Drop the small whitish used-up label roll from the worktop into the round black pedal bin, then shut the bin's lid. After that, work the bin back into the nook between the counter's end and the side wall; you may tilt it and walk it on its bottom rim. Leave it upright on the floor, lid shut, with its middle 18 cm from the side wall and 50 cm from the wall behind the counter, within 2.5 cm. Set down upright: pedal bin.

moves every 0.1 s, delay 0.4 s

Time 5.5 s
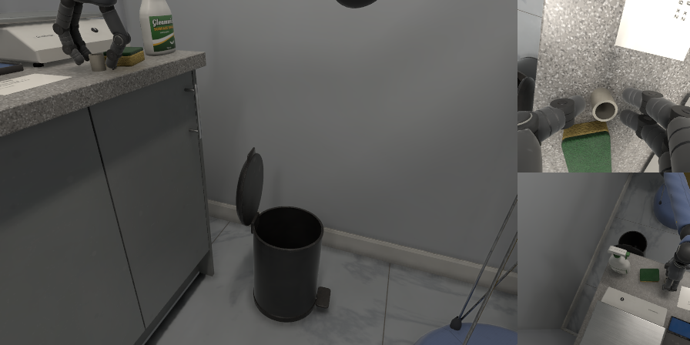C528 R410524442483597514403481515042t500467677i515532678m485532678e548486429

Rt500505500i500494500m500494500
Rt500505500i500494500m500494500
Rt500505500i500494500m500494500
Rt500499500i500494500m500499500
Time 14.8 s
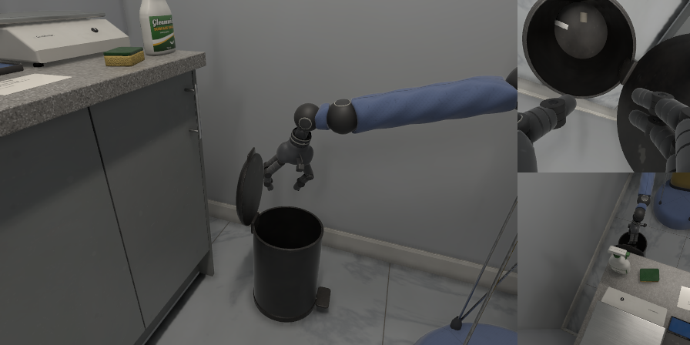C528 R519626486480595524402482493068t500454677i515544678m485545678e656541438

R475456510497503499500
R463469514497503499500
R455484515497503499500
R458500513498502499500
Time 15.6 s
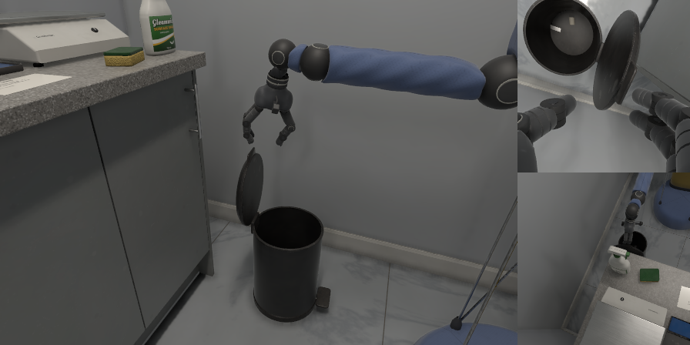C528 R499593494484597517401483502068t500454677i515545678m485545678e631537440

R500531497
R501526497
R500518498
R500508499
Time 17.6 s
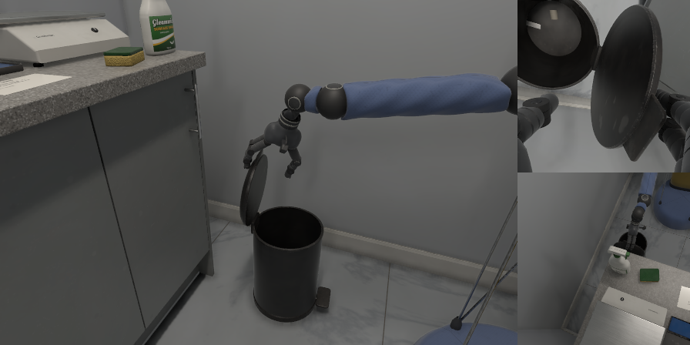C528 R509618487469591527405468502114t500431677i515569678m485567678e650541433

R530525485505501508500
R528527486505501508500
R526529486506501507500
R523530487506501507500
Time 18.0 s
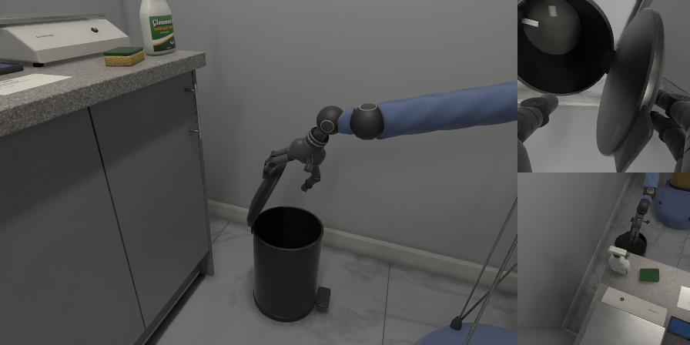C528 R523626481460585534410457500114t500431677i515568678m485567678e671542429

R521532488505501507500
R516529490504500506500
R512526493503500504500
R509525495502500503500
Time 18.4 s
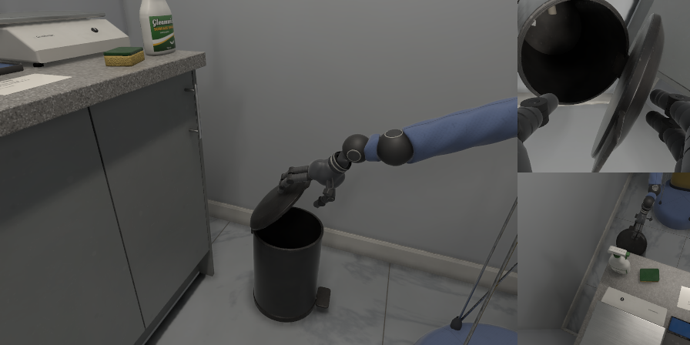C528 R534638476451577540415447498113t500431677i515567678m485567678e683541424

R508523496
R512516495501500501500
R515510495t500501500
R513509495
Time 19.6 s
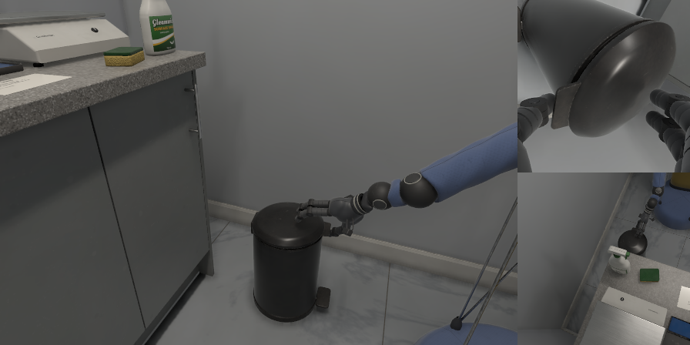C528 R546662471445570545420440495114t500431677i515567678m485567678e685541419

R502502499
R503503499
R502502499
hold
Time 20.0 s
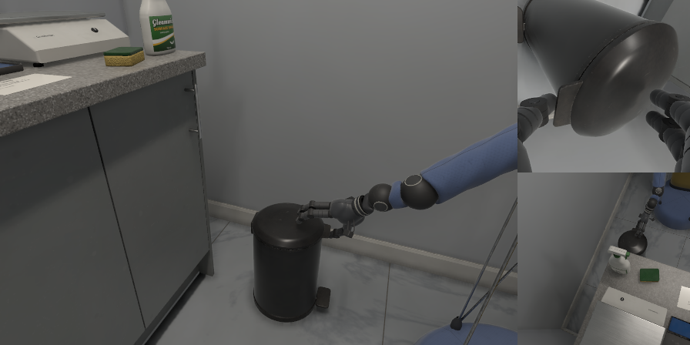C528 R547663470445570545420440495113t500431677i515567678m485567678e685541418

R501499499
hold
hold
R500498491501499498500t500496500i500504500m500505500
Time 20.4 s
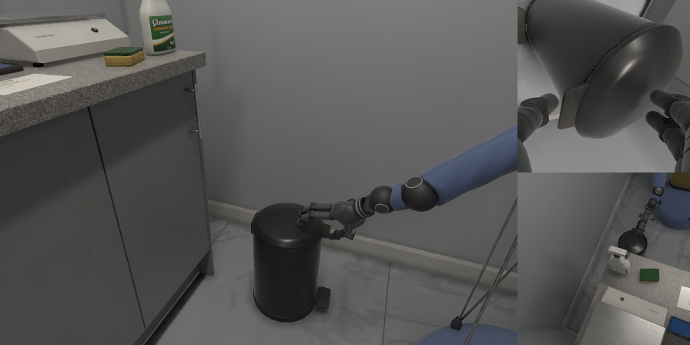C528 R548665470445570545420440495113t500431677i515567678m485567678e685541418

R500496481502498495500t500487500i500513500m500513500
R500494468504496492500t500479500i500521500m500518500
R501492459506494489500t500482500i500514501m500517500
R500490454507492487500i500508501m500511500
R497486455507491485500i500504500m500505500
R494482463507491484500t500498500
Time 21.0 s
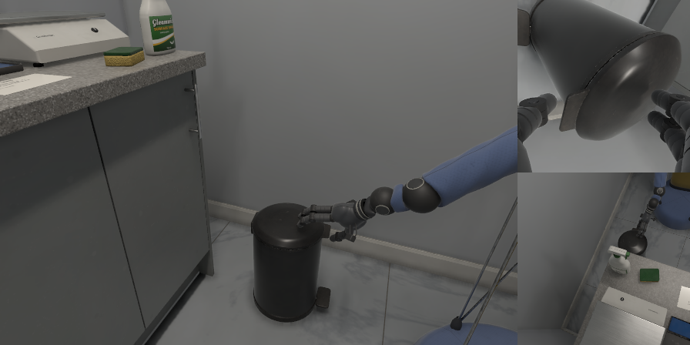C528 R548664465447572545418444493130t500423677i515575678m485576679e685541415

R491477474508491484500t500499500
R488473488508492485500
R485469498508492485500
R484467509507492485500
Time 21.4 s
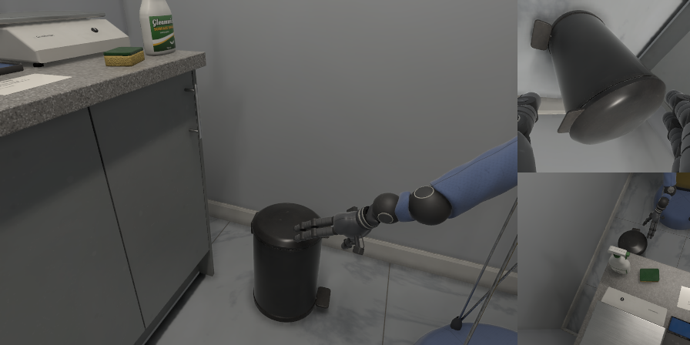C528 R548660447456577546410462477152t500409677i515589679m485590678e683541409

R484468516506493487500
R487475517505495490500
R491482512503497493500
R495490507502499497500
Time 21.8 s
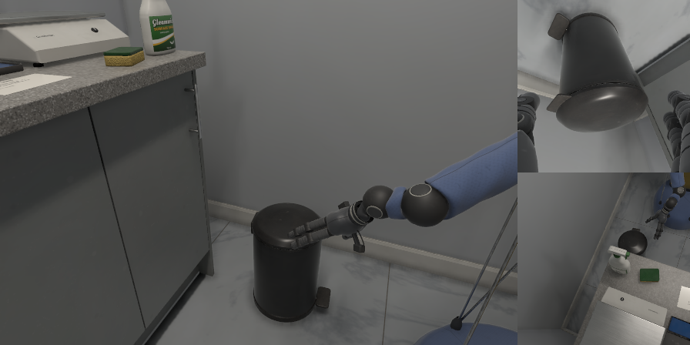C528 R543648442467580550408486462152t500408677i515590678m485590678e675542412

hold
hold
hold
R500500499
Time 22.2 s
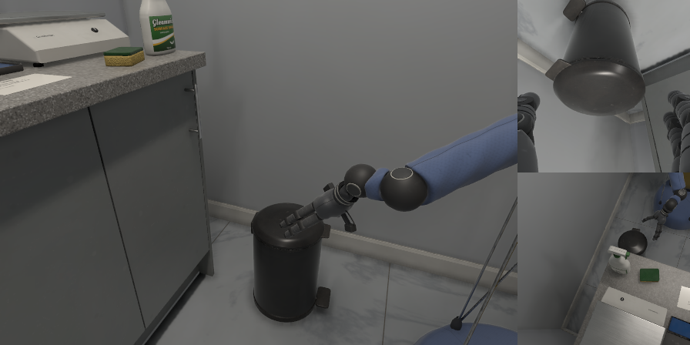C528 R539640448473581552410499456152t500408677i515590678m485590678e670543416

R500502499e499504502
R500506499e500508503
R501509500e500512502
R500512500e500515500
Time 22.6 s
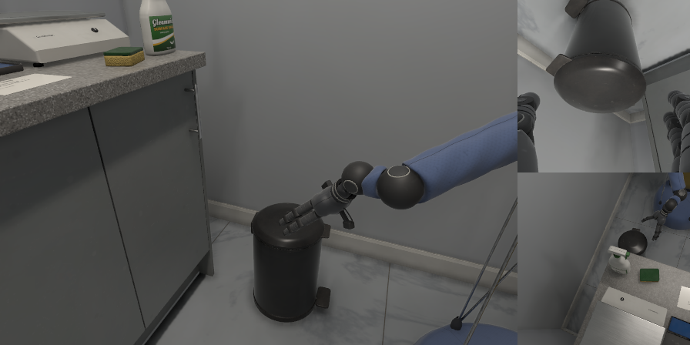C528 R539639449474581553410500456152t500408677i515590678m485590678e669543417

R500516500e500518500
R500521499e499521500
R501523499e499522500
R501526499e499522500
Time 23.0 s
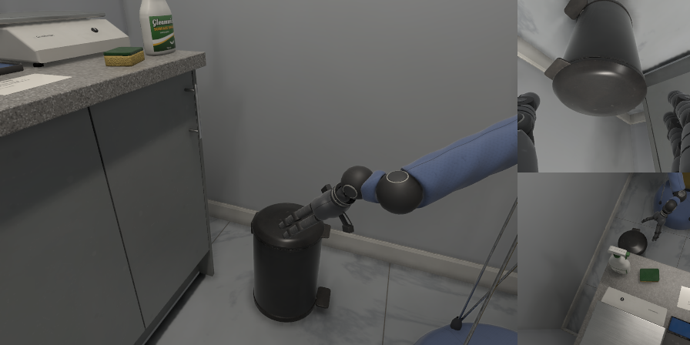C528 R539644449474581553410500456152t500408677i515590678m485590678e669547417

R500525499e499522500
R500521499e500522500
R500520500e500522500
R500520500e500522500
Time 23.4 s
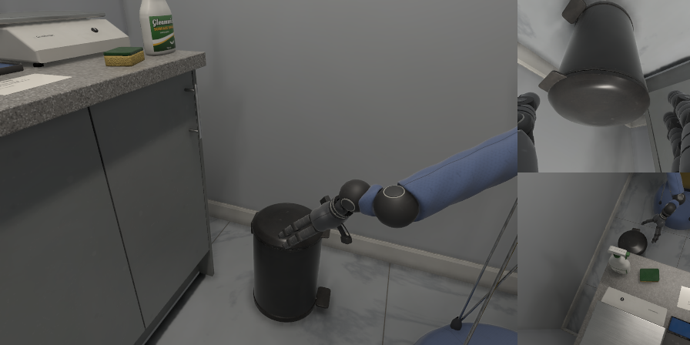C528 R539654449474581553410500456152t500408677i515590678m485590678e669556417

R500520499e500522500
R500519499e500522501
R501520500e500522501
R500521500e500522500
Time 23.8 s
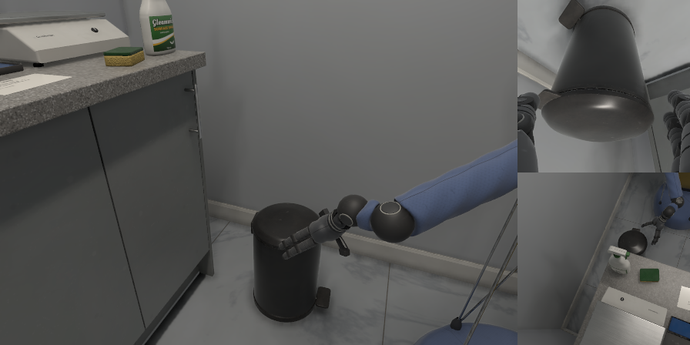C528 R539664449474581553410500456152t500408677i515590678m485590678e669565417

R500521499e500522500
R500519499e500521500
R501520500e500521500
R501520500e500521500
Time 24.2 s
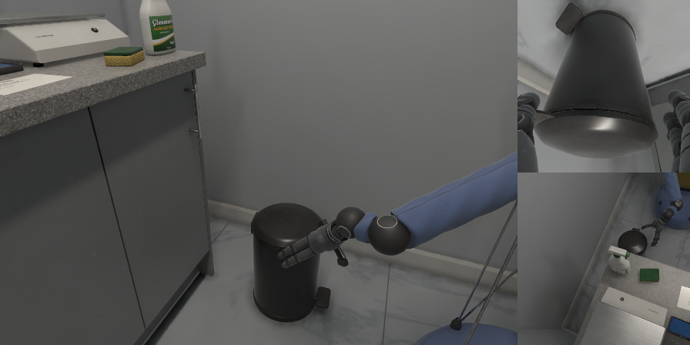C528 R539673449474581553410500456152t500408677i515590678m485590678e669575417

R500519499e500521500
R500518499e500521500
R500521500e499522500
R500521500e500522501
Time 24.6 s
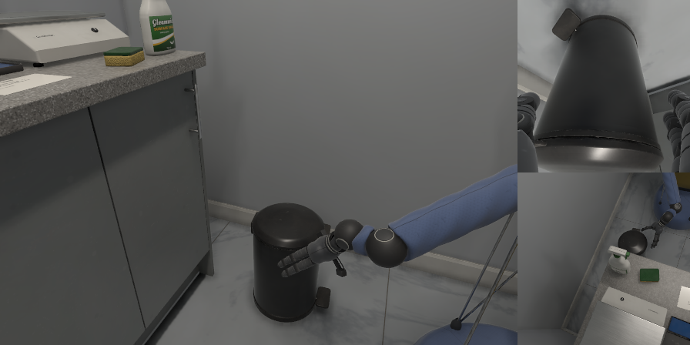C528 R539682449474581553410500456152t500408677i515590678m485590678e669584417

R500521500e500522500
R500519499e500522500
R500520499e500522500
R500520500e500521501
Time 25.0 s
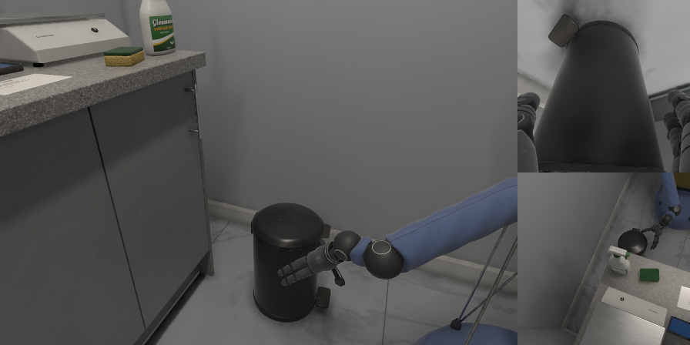C528 R539691449474581553410500456152t500408677i515590678m485590678e669593417

R500520500e500521500
R500519500e500521500
R501519499e500521500
R501520500e500521500
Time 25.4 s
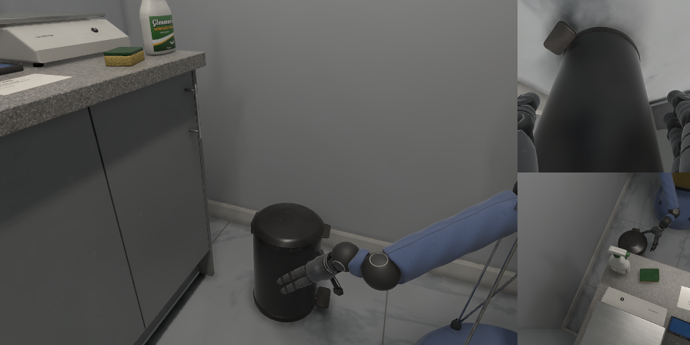C528 R539699448474581553410500456152t500408677i515590678m485590678e669599417

R500520500e500521500
R500519500e500521500
R500519499e500521500
R500520499e500522500
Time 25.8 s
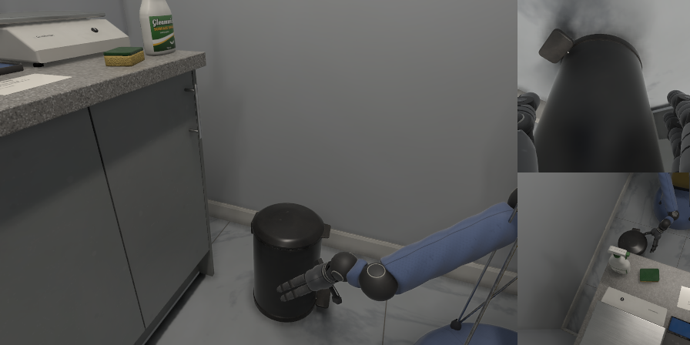C528 R539709448474581553410500456152t500408677i515590678m485590678e669610417

R500520500e500522501
R500519500e500521501
R500517500e500521501
R500513500e501520501
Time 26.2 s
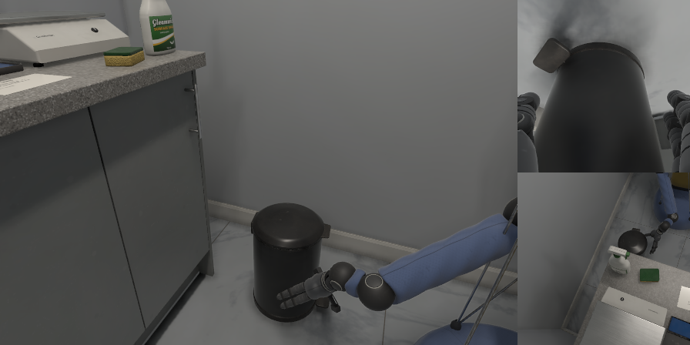C528 R539716448474581553410500456152t500408677i515590678m485590678e669617417

R500509500e501515500
R500505500e500508500
R500502500
hold
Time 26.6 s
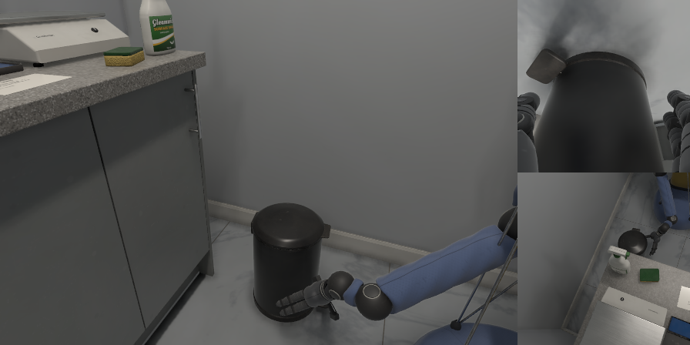C528 R539724448474581553410500456152t500408677i515590678m485590678e669626417

hold
hold
R497501506
R494502512
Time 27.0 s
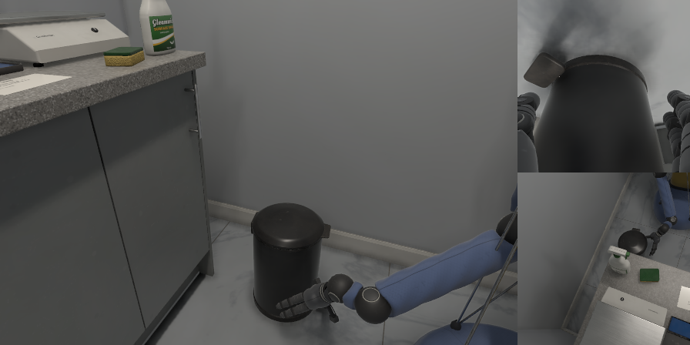C528 R539726449474581553410500456152t500408677i515590678m485590678e669630417

R493501516
R493499517
R492499517
R491499517500499500500
R487499522
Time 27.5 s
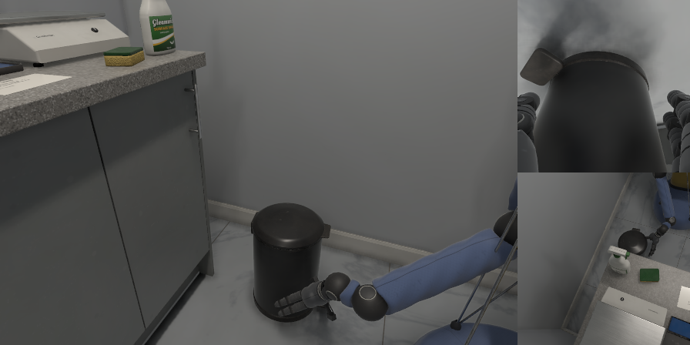C528 R537727452474581553410500456152t500408677i515590678m485590678e668630418

R483498528501498500500
R478498535501496501500
R476497536501495501500t500508503
R475497538501495501500t500510504m500497501
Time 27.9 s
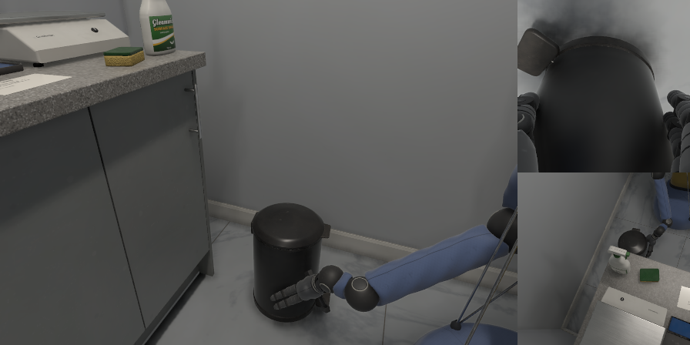C528 R533728460474581553410500456152t500404675i515590678m485591678e665630422

R475497539501495501500t500512505m500496501
R476497537501495501500t500513505i500501500m500494502
R475496538501496501500t500513506m500493503
R475496538501496501500t500514506m500491503
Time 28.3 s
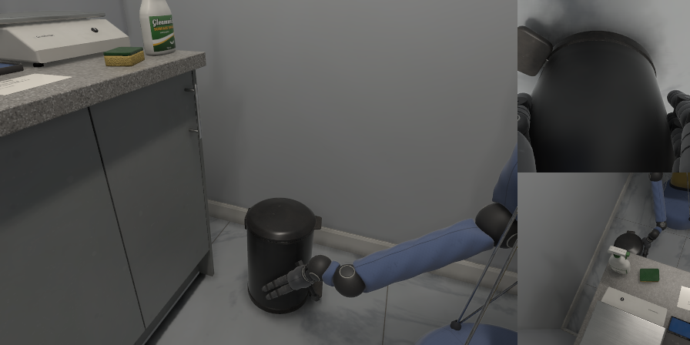C528 R524728473472580553412500453152t500401673i515590678m485594677e659630429

R475496538501495502500t500514506m500490504
R476496538501495502500t500514506m500488505
R477496537501496502500t500515506m500486506
R476496538501496502500m500485506
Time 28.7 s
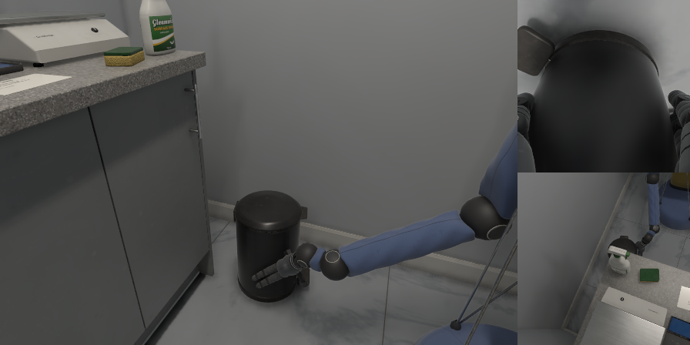C528 R516728487470580553414501450152t500404675i515591678m485597675e652629436

R475496538501495502500t500515506m500483507
R475496539m500481507
R476497538500496502500t500516506m500480508
R476496538500496502500m500478508
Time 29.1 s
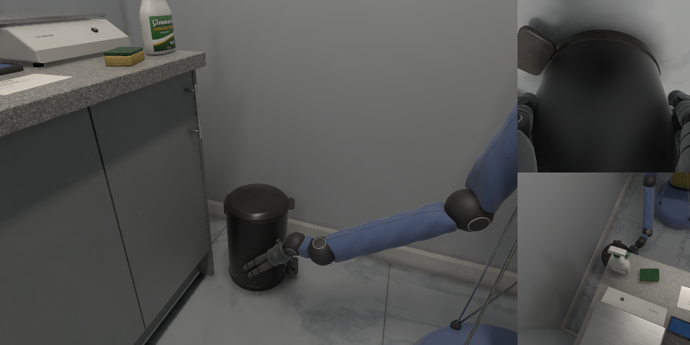C528 R507728501467579553416501446152t500405676i515591678m485598675e644627442

R476496539501496502500m500477509
R474497537501496502500t500517506m500476509
R474496536500496502500m500474509
R473496535500495502500t500518506m500473509
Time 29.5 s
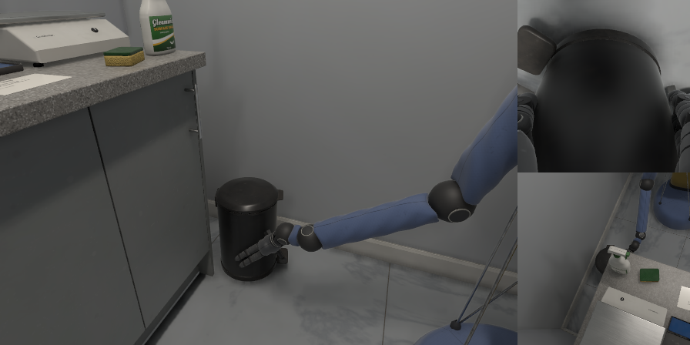C528 R498728515465578552418501442152t500406676i515591678m485597675e634624449

R473496534501494503500m500472509
R473496530502492503500t500520507m500471509
R473496527503490504500t500521507m500471509
R472496525503489504500t500522507m500471508
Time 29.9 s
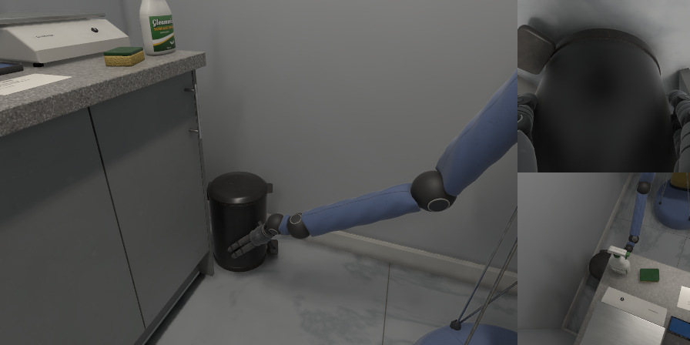C528 R488728528462577551421501439152t500405675i515591678m485596676e623619456

R473496523503489504500t500524508m500471508
R475495520502490503500t500526509m500472508
R480495514502491502500t500528510m500472508
R486495508t500529510
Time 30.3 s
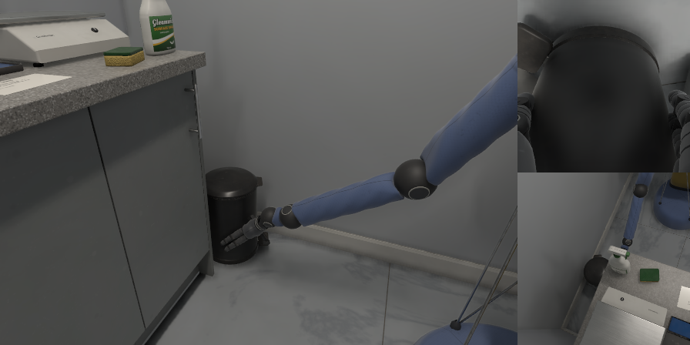C528 R479728539454574549427500431152t500402674i515591678m485593677e613613463

Rt500530510
Rt500531510m500471508
hold
Rt500531510
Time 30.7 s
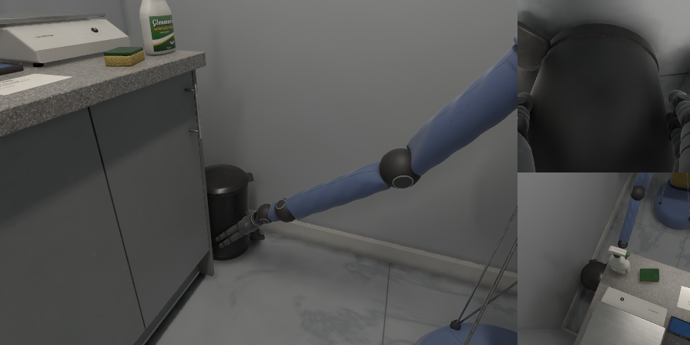C528 R472728545448571547433500425152t500403674i515591678m485592677e604607467

Rt500530509
Rt500530509m500470508
hold
R497496499t500529508
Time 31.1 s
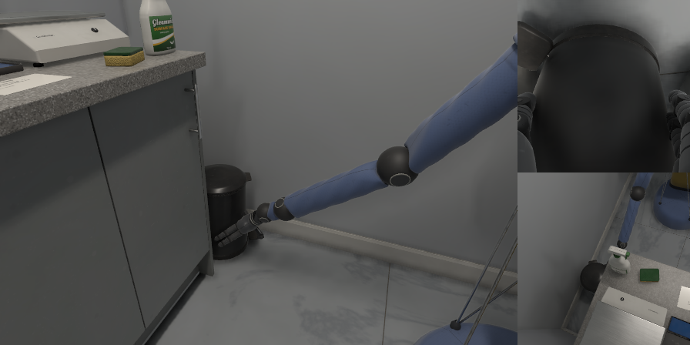C528 R471728545448571547434501425152t500405675i515591678m485592677e603607468

Rm500469508
R497496499
hold
hold
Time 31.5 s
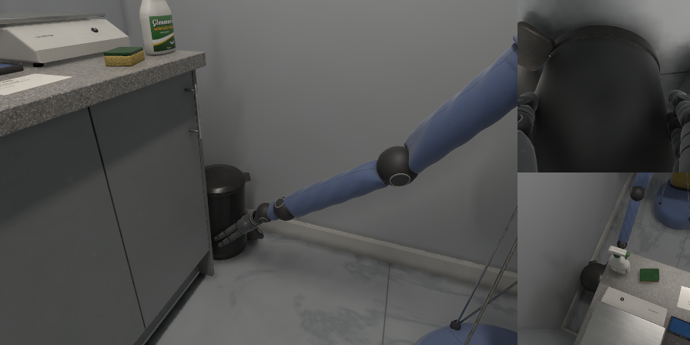C528 R471728545447571547434501425152t500408676i515591678m485592677e603607468

Rm500468509
hold
Rm500467509
hold
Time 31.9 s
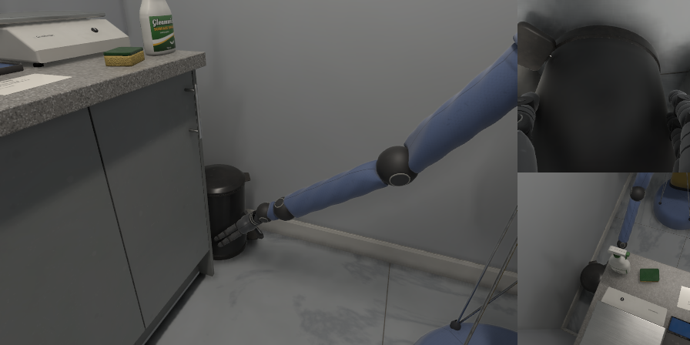C528 R471728545447571546434501424152t500408677i515591678m485592677e603607468

hold
Rt500526507m500466508
hold
Rt500525507m500466508
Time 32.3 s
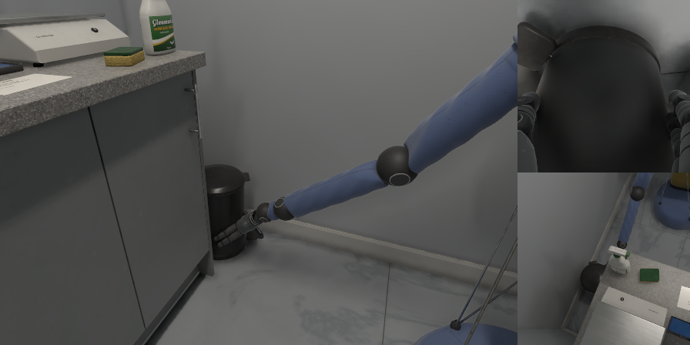C528 R471728545447571546435501424152t500409677i515591678m485592678e603607468

Rm500466508
R502496498500499501500m500466508
R507495495t500524507
R515494490
R523492486t500516504
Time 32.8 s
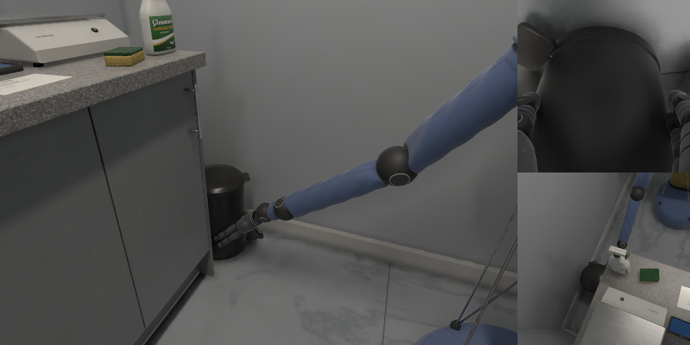C528 R471728545447571546435501424152t500410677i515591678m485591678e603607468

R532492482t500507502m500478504e552522492
R538492479t500488497m500494501
R536492477t500480494m500522496
R533492479t500481494m500528494
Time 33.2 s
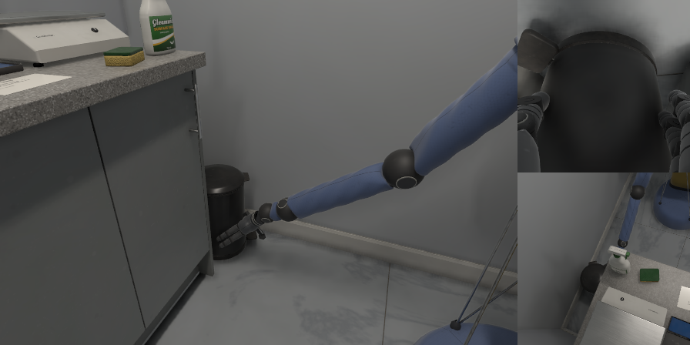C528 R475727541447571546435501424133t500427683i515591678m485575683e615612467

R525494483m500525493
R518496489t500495498
R510497494t500498499
R505498497
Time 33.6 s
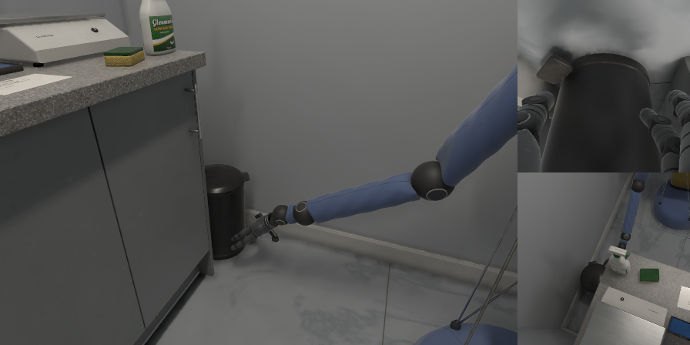C528 R489724533446571546435500424142t500416680i515591678m485572684e637620464

hold
Rm500501500
hold
hold
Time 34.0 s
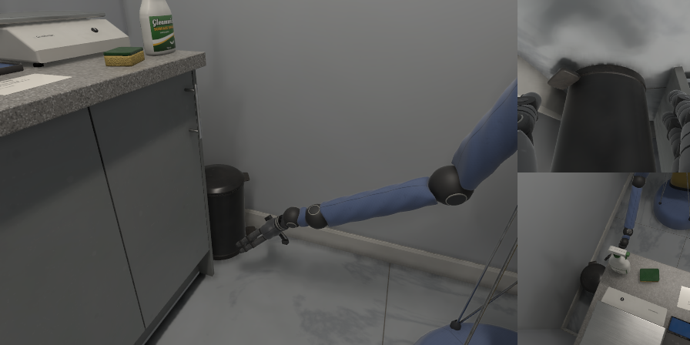C528 R496723529446571546435500424152t500409677i515591678m485590678e644621463

hold
hold
hold
hold
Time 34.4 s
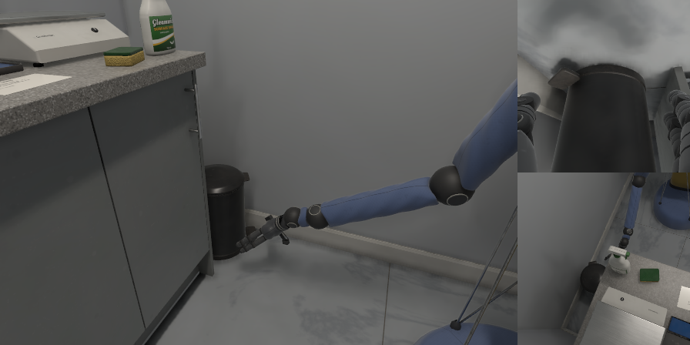C528 R496723529446571546435500424152t500408677i515591678m485591678e644621463

hold
hold
hold
hold
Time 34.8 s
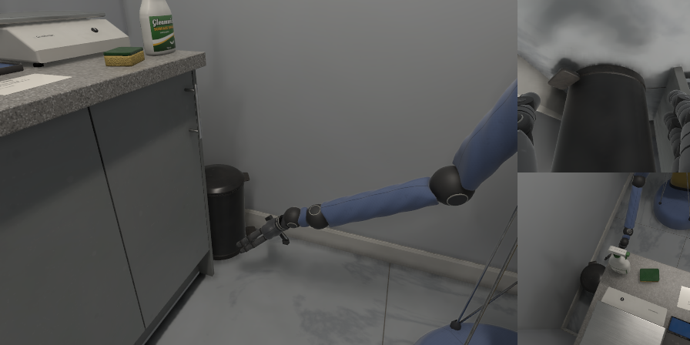C528 R496723529446571546435500424152t500408677i515591678m485591678e644621463

done
